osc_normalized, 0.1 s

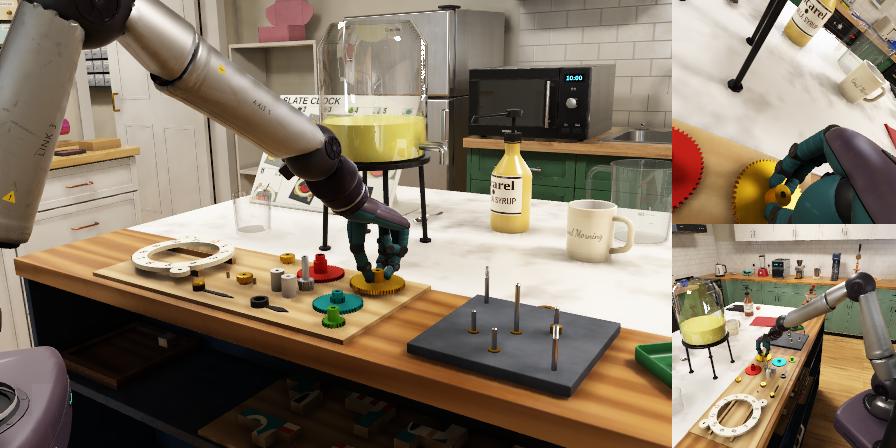R 593 234 35, 5 2 -100, 92 40 5, 12, tips 15 33 124, 24 59 125, 6 61 126, -10 40 62, -21 39 56. Base. Camera 298 -679 359, 24 94 -25, 97 -26 -3

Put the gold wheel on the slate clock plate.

[0.001, -0.006, 0.102, 0.000, 0.000, 0.000, 1.00, 0.000, 0.000, 0.000, 0.000, 0.000, 0.000, 0.000, 0.000, 0.000, 0.000, -0.001, -0.011, 0.000, 0.000, 0.000, 0.000, 0.000, 0.000]
